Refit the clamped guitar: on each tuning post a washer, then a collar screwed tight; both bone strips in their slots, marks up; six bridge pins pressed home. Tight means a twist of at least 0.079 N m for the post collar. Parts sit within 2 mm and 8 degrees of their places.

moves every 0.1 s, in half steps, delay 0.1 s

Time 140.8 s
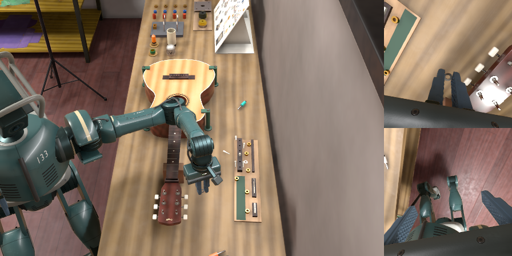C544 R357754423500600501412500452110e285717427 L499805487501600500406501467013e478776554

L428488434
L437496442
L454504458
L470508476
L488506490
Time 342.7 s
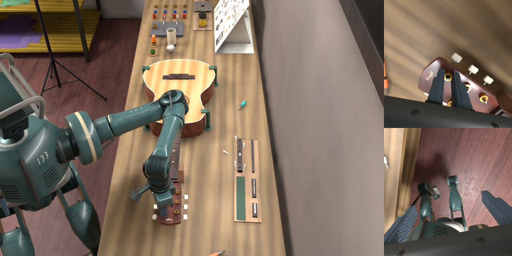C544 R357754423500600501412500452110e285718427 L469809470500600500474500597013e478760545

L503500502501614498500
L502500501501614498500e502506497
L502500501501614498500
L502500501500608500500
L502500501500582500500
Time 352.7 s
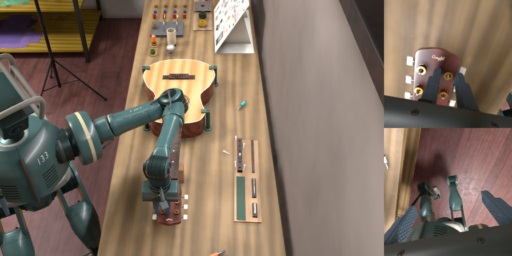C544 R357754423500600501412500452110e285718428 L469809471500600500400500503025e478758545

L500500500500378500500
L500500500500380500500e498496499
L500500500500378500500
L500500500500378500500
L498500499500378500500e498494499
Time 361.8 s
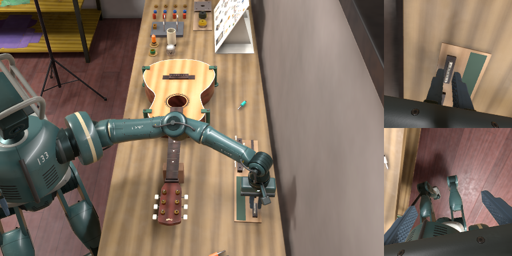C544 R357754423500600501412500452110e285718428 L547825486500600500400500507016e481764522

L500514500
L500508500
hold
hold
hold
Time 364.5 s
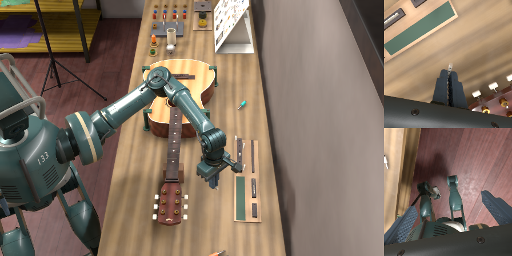C544 R357754423500600501412500452110e285718428 L508805496501600500431500427004e468744556

L397478526500436500500e438446541
L398482529500436500500e433446537
L404490526501440503500
L416496522501446503500e448472528
L440504516500460500500e471496526
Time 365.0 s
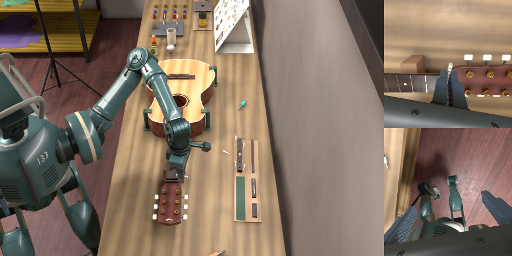C544 R357754423500600501412500452110e285718427 L482801502500600500481500402004e452731568

L463510509500474500500e487504516
L483510503
L496504499502496501500
hold
hold
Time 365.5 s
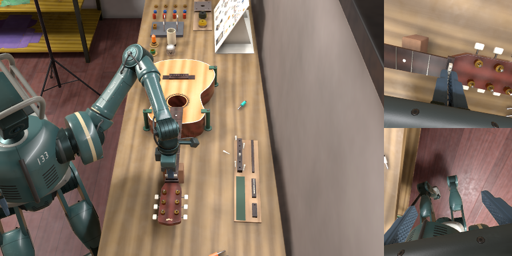C544 R357754423500600501412500452110e285718427 L475803504500600500497500400004e448731571

L501510503509498504500
L499520504519498508500
L501520503517498506500
L500514500511500502500
L501508498504500501500
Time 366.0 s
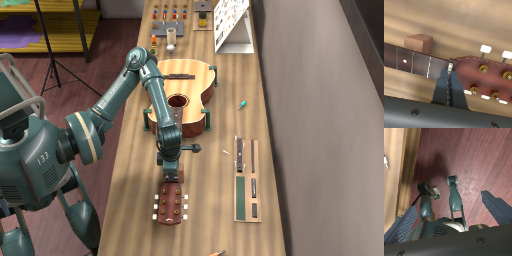C544 R357754423500600501412500452110e285718428 L475806505496599511499511401004e452730566

L503506495
L507502497
L508502498498500499500
L507504500491500496500
L504504501481500492500
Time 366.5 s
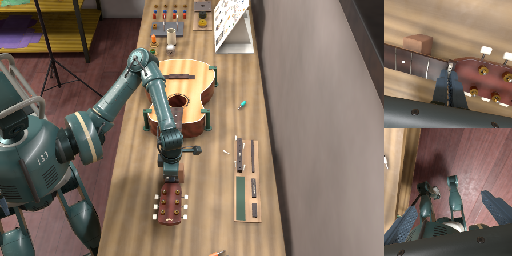C544 R357754423500600501412500452110e285718428 L475807504495599512499512401004e454730564

L502504501481500492500
L499506502487500494500
hold
L500504500498500499500
hold
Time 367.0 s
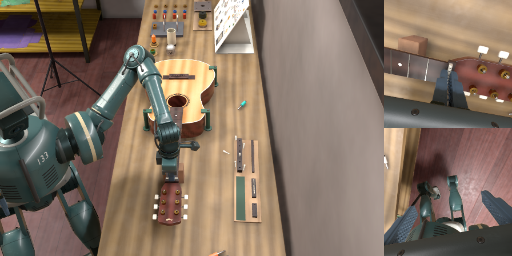C544 R357754423500600501412500452110e285718427 L475807504500600500499500400004e450731571

hold
L500506500
L499508502
hold
hold
L499510502
hold
L499512502
hold
L499512502
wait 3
L502504501
L502498501
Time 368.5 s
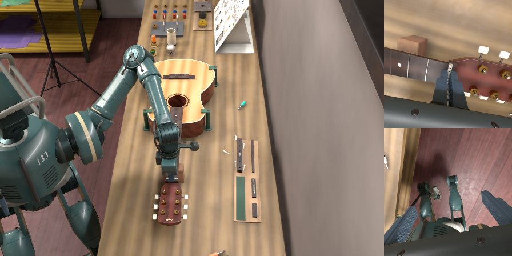C544 R357754423500600501412500452110e285718427 L475808505500600500499500400004e449732571

hold
hold
hold
L502498501500500500512
L503500499
hold
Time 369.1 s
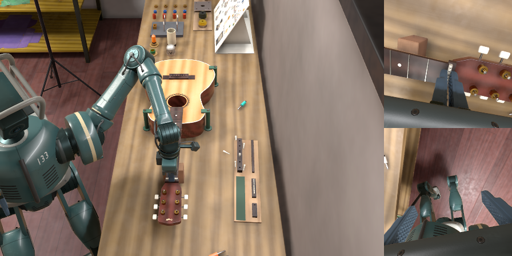C544 R357754423500600501412500452110e285718428 L475808505500600500499500400009e449732571

L500500500
L500492500
L500486500
L500490500
hold
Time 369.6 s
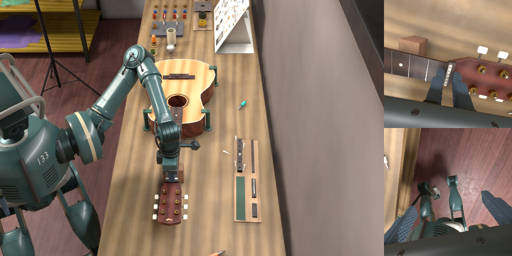C544 R357754423500600501412500452110e285718428 L476807505499600500499500400016e449731571

hold
L500500500500500500484
hold
L500508500
L499514502
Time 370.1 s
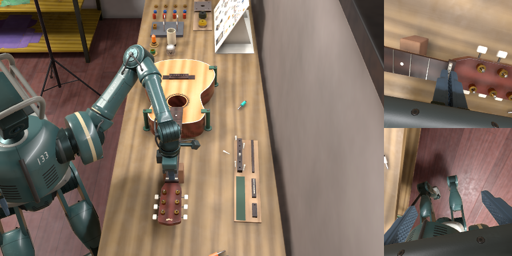C544 R357754423500600501412500452110e285718428 L476806505500600500499500400000e449731571

L498520503
L497524505500500500500
L497530505
L496538507
L496540507
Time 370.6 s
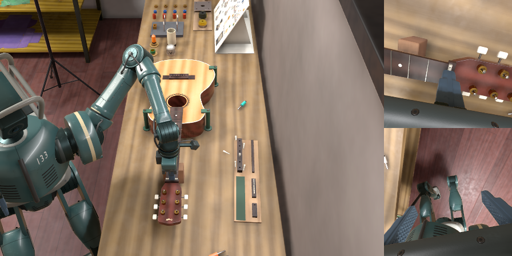C544 R357754423500600501412500452110e285718427 L476807505501600499499499400000e449731572

hold
hold
L497528505
L498516503
L498506503
L499498502
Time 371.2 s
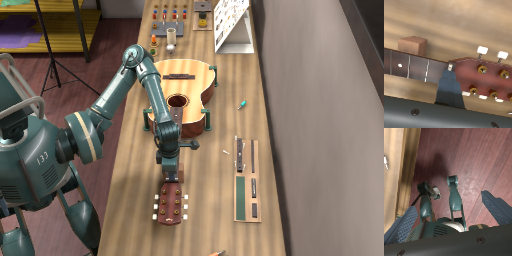C544 R357754423500600501412500452110e285718427 L476807505501600499499499400000e449732572

hold
L500498500
hold
hold
L507480500500494500521
L521466501500486500500
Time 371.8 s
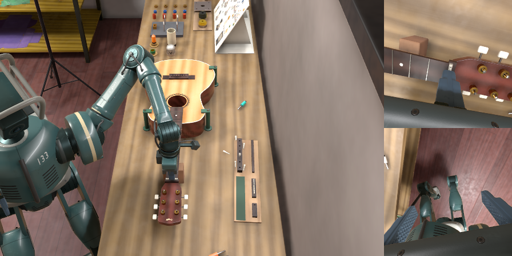C544 R357754423500600501412500452110e285718428 L475807505500600500499500400000e449731571

L555476503501466498500
L589496506500446500500
L608514506500438500500
L612524508500436500500
L612528508501434498500
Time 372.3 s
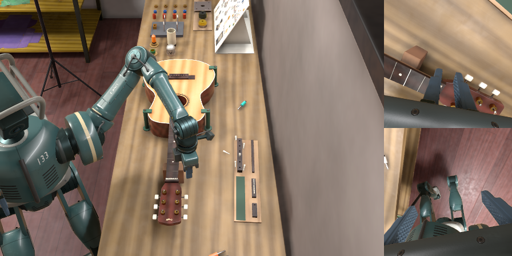C544 R357754423500600501412500452110e285718428 L492803506500600500533500406021e452730566

L612532508501434498500
L610532507501434498500
L610534507499434497500
L610534507499434497500
L610534507501436498500
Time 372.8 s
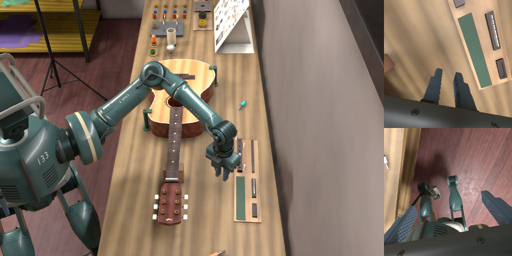C544 R357754423500600501412500452110e285718428 L519810508499600500577501436021e466737553

L600532508501440498500
L588532507499448497500
L563528506499460497500
L538524504500472500500
L519514500500486500500
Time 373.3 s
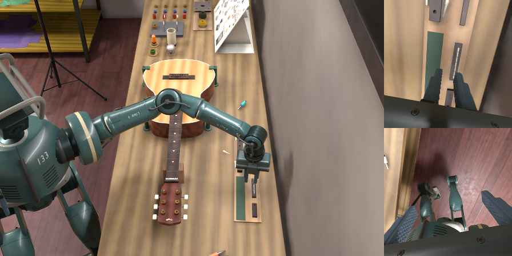C544 R357754423500600501412500452110e285718428 L544818509500600500599500484021e477750536

hold
L501502498
hold
L500502500500500500492
L501510506
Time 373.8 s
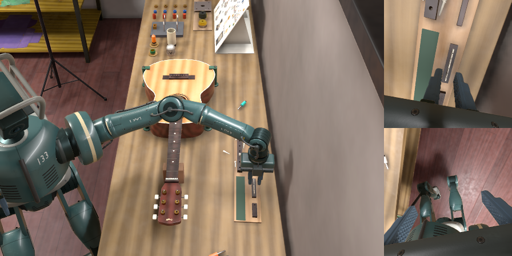C544 R357754423500600501412500452110e285718428 L548820509500600500600500493021e478753533

L502520511
L502528508
L501528503
L500524500
L500516500
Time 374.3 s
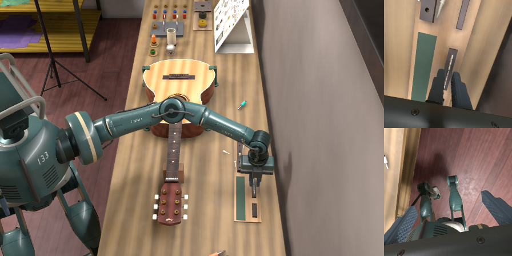C544 R357754423500600501412500452110e285718428 L548825511499600500600501493013e479755533

L500508500
hold
hold
L500500500500500500487
hold
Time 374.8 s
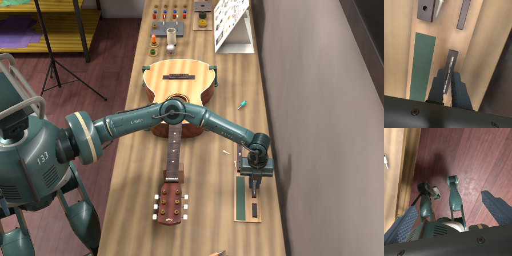C544 R357754423500600501412500452110e285718428 L548828511500600500600500493013e479756533

hold
hold
hold
hold
L500480500
L498460503498502499500
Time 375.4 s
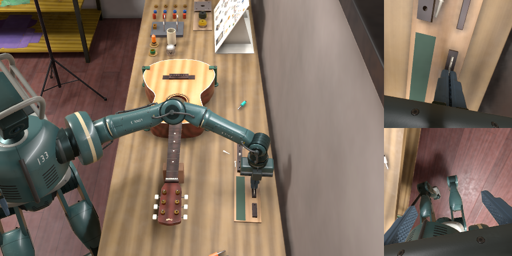C544 R357754423500600501412500452110e285718428 L548827511499600500600501493001e479756533

L489442521499510497500
L473438545500518500500
L463450564502522501500
L458470575502526501500
L455480580500528500500e456468581
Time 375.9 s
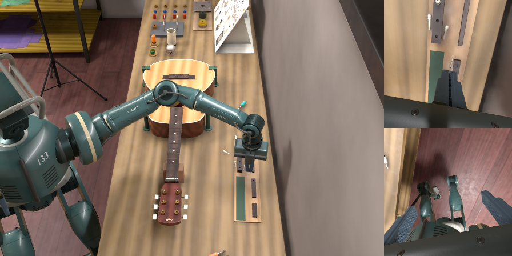C544 R357754423500600501412500452110e285718427 L542814521500600500598500480001e474747545

L450478587500530500500
L448476590502530501500
L449476593501530503500
L449478593501528503500
L449476593500530500500
